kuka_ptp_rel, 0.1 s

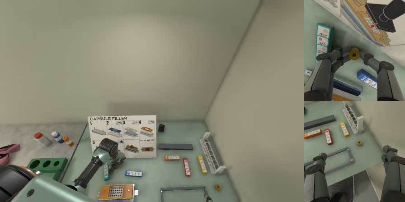R joints -55 5 139 -1 -41 96, 297 -247 162, 68 0 -73, 0 -100 0, 126, tips 0 -75 146, 12 74 147, -12 74 147. L joints -16 18 104 17 -87 146, 326 321 23, 0 0 -100, 79 -61 0, 17, tips 0 19 145, 12 -16 147, -12 -15 146. Torso joints 915. Base. Camera 129 27 823, 70 24 -67, 32 -95 0

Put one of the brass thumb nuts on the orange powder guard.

L: GRIP(1.6)
L: SET_index({index_x 0.0, index_y 1.0, index_z -0.5})
L: SET_middle({middle_x 0.0, middle_y 2.3, middle_z -0.6})
